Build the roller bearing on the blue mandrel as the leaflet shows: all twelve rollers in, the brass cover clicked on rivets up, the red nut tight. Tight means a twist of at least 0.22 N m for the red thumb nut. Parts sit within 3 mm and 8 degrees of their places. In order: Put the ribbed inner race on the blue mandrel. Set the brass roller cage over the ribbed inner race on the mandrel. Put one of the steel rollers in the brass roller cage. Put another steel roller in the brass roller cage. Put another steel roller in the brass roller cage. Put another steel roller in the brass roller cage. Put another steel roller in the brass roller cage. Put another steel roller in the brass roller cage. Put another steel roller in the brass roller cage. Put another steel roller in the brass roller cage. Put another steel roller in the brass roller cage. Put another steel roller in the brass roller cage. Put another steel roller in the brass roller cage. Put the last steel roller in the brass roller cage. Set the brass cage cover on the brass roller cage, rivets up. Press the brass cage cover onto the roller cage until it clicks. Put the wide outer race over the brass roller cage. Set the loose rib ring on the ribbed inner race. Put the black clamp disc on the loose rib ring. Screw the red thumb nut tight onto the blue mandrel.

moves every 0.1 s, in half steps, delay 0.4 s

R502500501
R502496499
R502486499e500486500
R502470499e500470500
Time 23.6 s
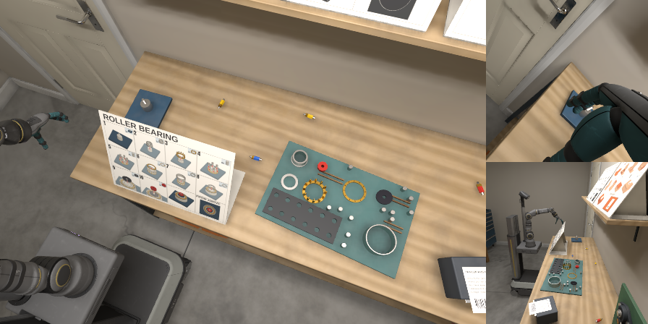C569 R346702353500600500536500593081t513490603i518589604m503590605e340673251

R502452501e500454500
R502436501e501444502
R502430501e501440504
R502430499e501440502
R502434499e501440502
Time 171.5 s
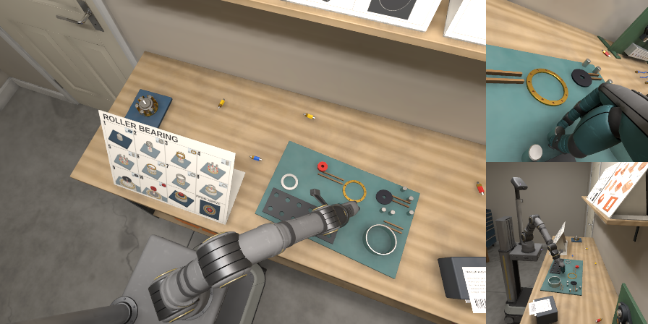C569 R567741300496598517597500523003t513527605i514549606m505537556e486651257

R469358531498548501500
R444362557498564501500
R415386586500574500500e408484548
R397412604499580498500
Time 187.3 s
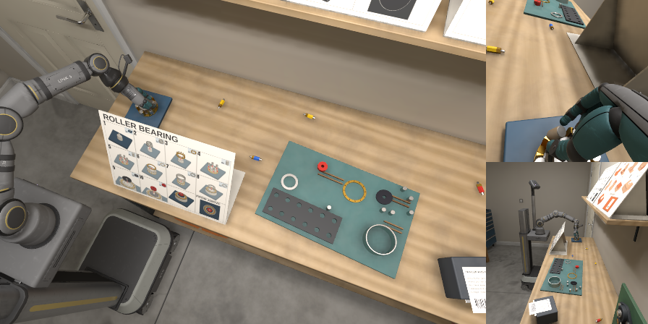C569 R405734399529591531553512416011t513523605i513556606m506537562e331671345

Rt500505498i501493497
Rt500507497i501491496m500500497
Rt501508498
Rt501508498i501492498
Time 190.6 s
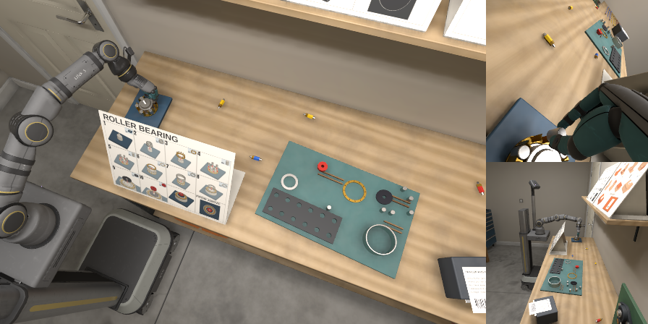C569 R407731401493600497589505455003t513527604i513549606m506537555e344681345

R500522500
R500524500
R500518500
hold
hold
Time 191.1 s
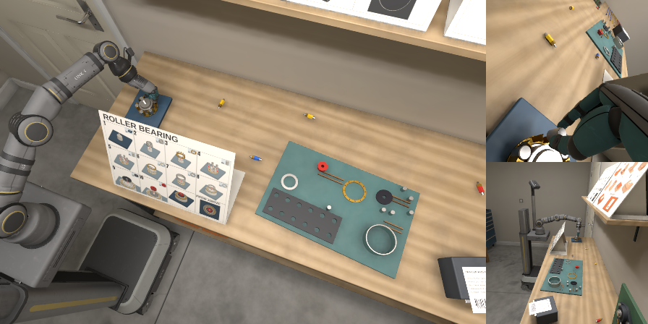C569 R407732401493600497589505455003t513527604i513549606m506537555e344681346

hold
hold
Rt502506498i501494498
R502498499t500502500i500498500
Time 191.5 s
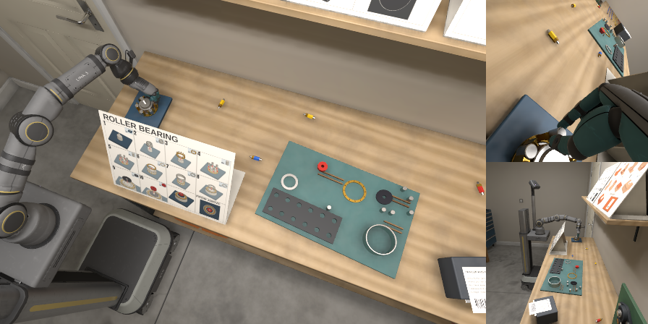C569 R407735401493600497589505455003t513527604i513549606m506537555e344682346

R502496499t500499500i500501500
R502492499t500499500i500501500
R500474500500496500500t500498500i500502500
R502450499502492499500t500498500i500502500
R505416493503486497500t500494500i500507500m500500501
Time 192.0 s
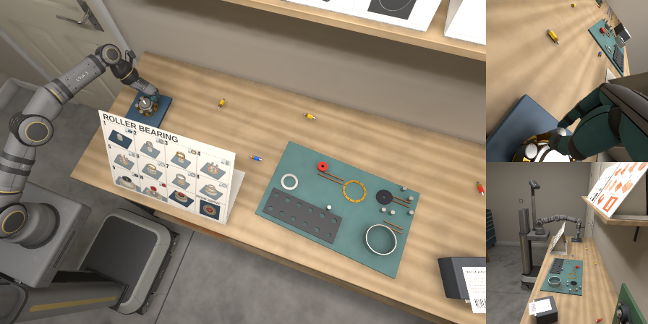C569 R407735401493600497589505455005t513526605i513550606m506537555e344682346

R510392481503480495500t500496500m500500504
R525378455505472493500
R541378431505468493500m500500503
R552394411505468493500m499501503
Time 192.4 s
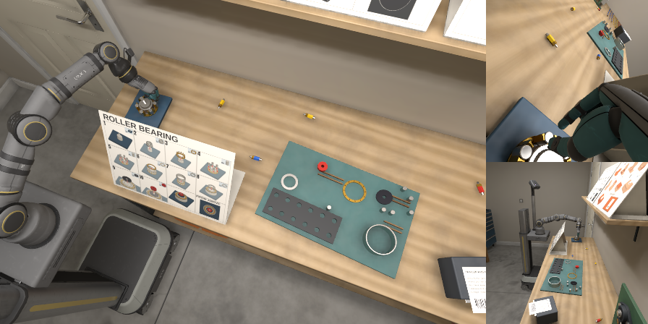C569 R407729401493600497591505458009t513524605i513553606m506537555e343679345

R557414404505470493500m500500502
R551436412503478495500m500500502
R541454431502484496500
R526472454m500500502
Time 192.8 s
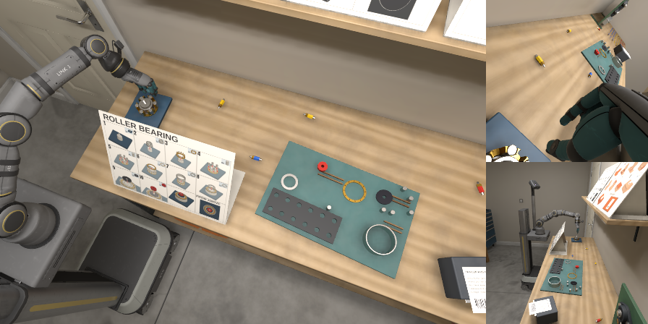C569 R412711393497600499596503472014t512521605i513558606m505537559e339663337

hold
hold
hold
hold
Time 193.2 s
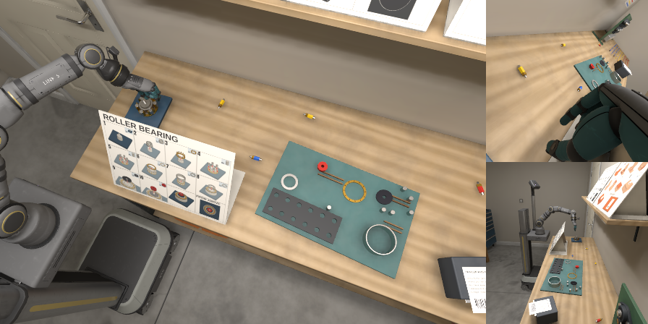C569 R419703382500600500598500482014t512521605i513558606m506537561e338653327

hold
B500498500
B500493500
B500485500
B500476500
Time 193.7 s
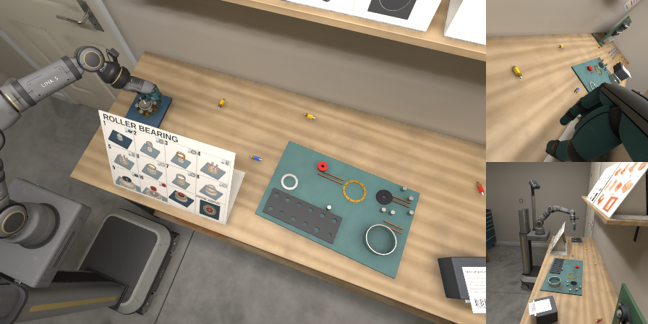C569 R420702380500600500598500482014t512521605i513558606m505537562e338652327

R504500499 B500468500
B500460499
B499452499
B499445499
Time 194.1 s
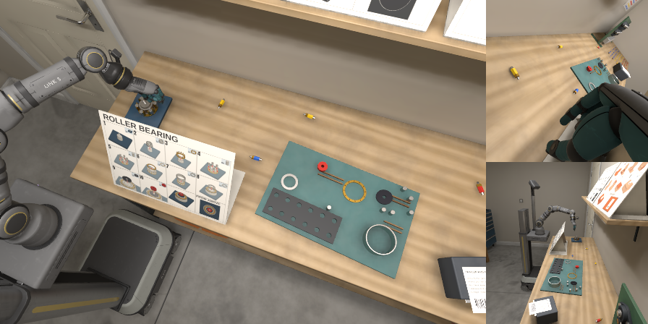C569 R424702379500600500598500482014t512521605i513558606m505537562e343652325

B500440500
B500435500
B500430500
B499427499
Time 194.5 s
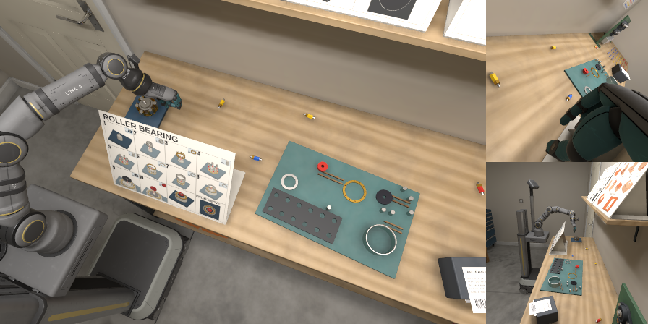C569 R441702372500600500598500482014t512521605i513558606m505537562e360653318

B499424499
B499423499
B500422499
B500423499
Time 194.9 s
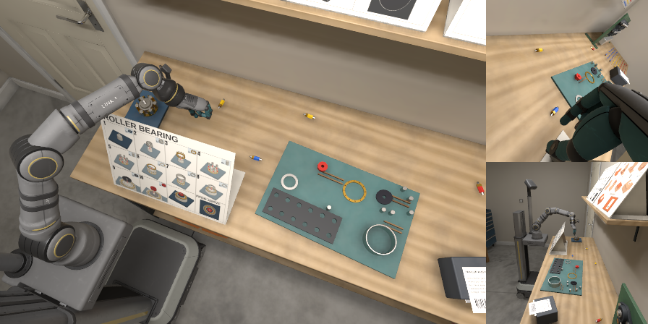C569 R467702362500600500598500482014t512521605i513558606m505537562e385652308

B500424500
B499426500
B499429499
B499434499
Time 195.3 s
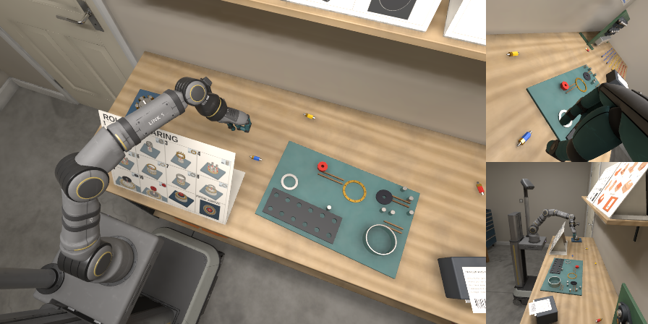C569 R496702350500600500598500482014t512521605i513558606m505537562e414652297

B500439499
B500445500
B500452500
B500459500
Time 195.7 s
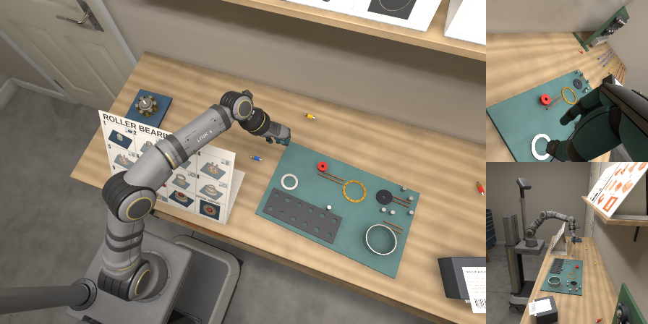C569 R523702339500600500598500481014t512521605i513558606m505537562e441652286

B500466499
B500474500
B500483500
hold
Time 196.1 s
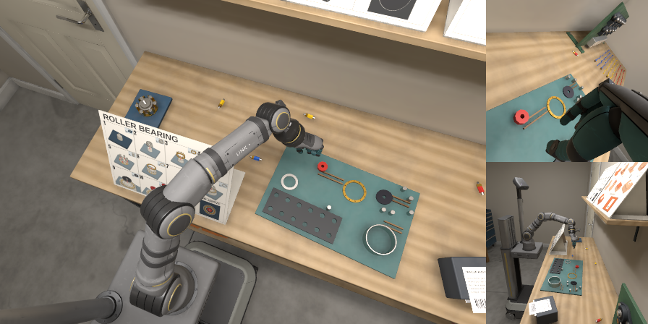C569 R541702332500600500598500481014t512521605i513558606m505537562e459652279

hold
hold
R505514485 B500500500
R514530467
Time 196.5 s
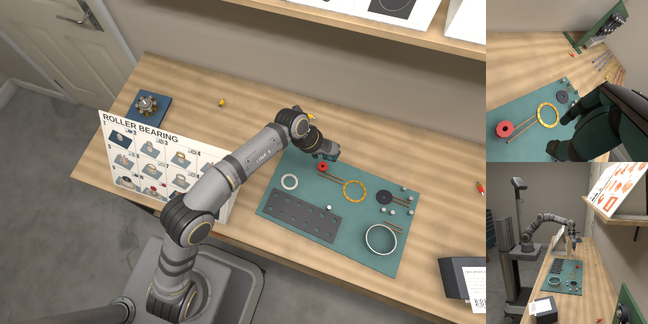C569 R549702329500600500598500481014t512521605i513558606m505537562e466652276

R521554442
R528572423
R535590403
R539600392
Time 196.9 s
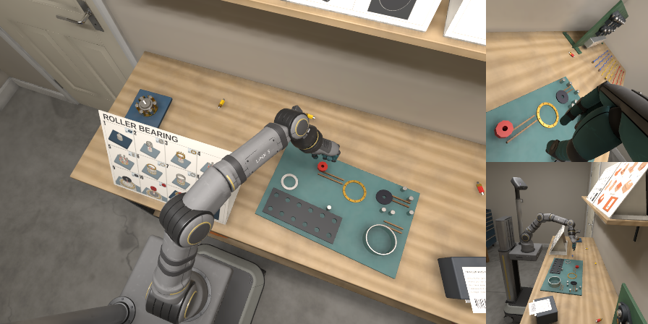C569 R549704327500600500598500481014t512521605i513558606m505537562e466652275

R539600392
R534594402
R527580421
R520564443
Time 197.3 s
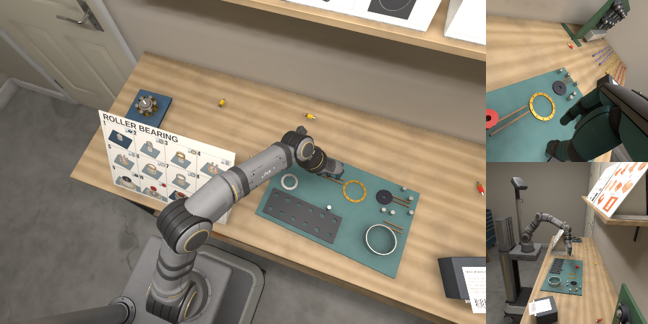C569 R553716315500600500598500481014t512521605i513558606m505537562e466649271

R512542465
R507524483
hold
hold
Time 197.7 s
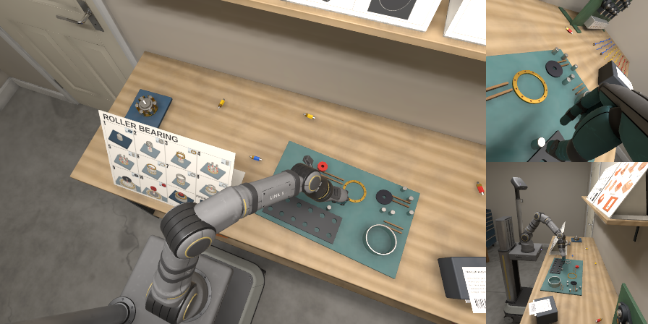C569 R558729302500600500598500481014t512521605i513558606m505537562e468649270

hold
hold
R500518506
R499538511500498500500
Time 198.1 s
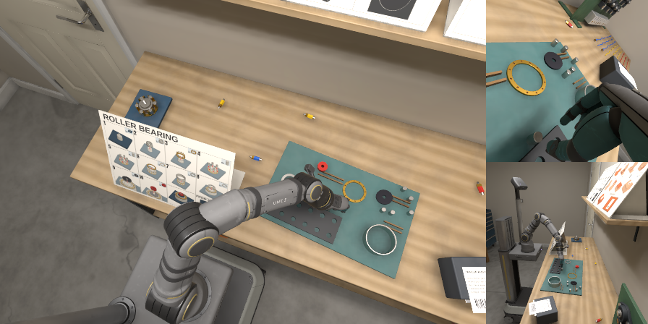C569 R559732300500600500598500481014t512521605i513558606m505537562e469650270

R499554514
R499558514
R499544508
hold
hold
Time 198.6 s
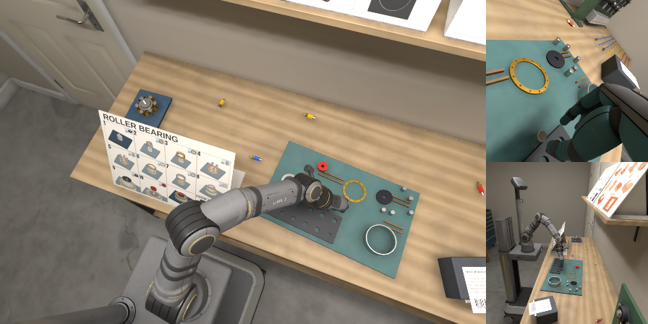C569 R559736301500600500598500482014t512521605i513558606m505537562e470652272

hold
hold
hold
Rt500505500i500492499
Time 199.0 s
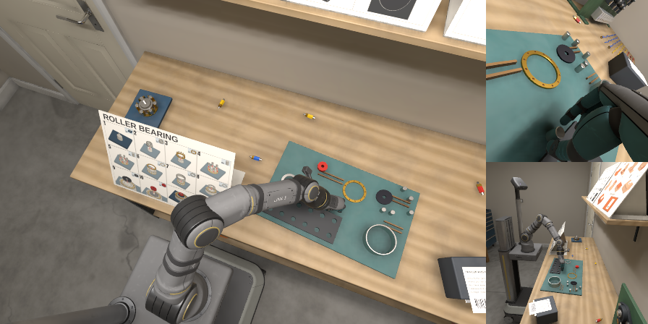C569 R558741302500600500598500482014t512521605i513558606m505537562e471654275

hold
Rt500505500
Rt500505500i500495500
Rt500505500i500496500
Rt500501500i500499500
Rt501504498i501495498m500500499
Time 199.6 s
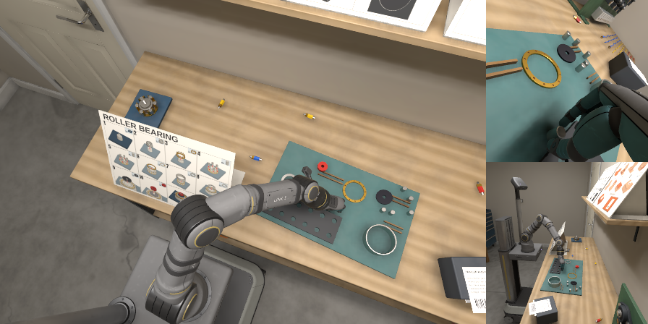C569 R558741302500600500598500482007t513525605i513552605m505537562e471654275

Rt501506497i501493497m500500497
Rt501508498i502492498
Ri501493498m500500497
Rm500500497
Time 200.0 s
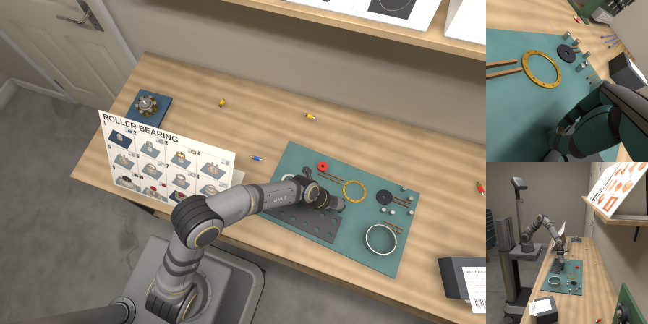C569 R558741302500600500598500482005t513527605i513551606m505537562e471654275

hold
hold
R501474502m500500497
R501444502
